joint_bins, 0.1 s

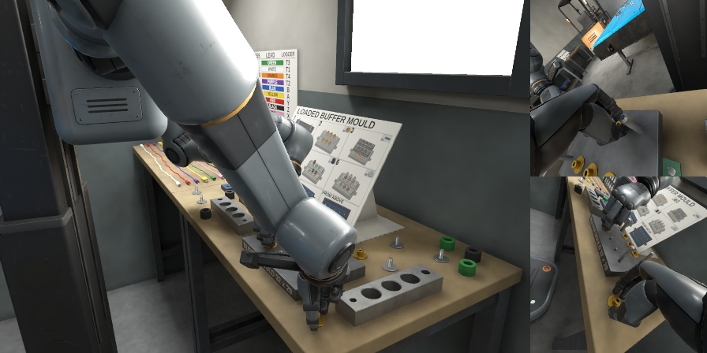R joints 19 100 -73 133 87 -7 -36, 328 -284 18, 2 3 -100, 50 87 4, 22, tips 17 27 123, 25 66 124, 6 66 124, -13 40 67. L joints 14 16 -48 114 59 -93 -65, 312 -59 45, -2 -4 -100, 64 77 -4, 4, tips 16 -36 123, 24 -55 124, 6 -58 124, -14 -43 56. Torso joints 711. Base. Camera 135 -749 409, 23 92 -30, 97 -25 -3

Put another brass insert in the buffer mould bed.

128 128 128 128 128 128 128 55 128 130 128 128 127 128 128 127 128 128 128 128 128 128 128 128 128 128 128 0 128 129 128 128 128 128 128 127 128 128 128 128 128 128 128 128
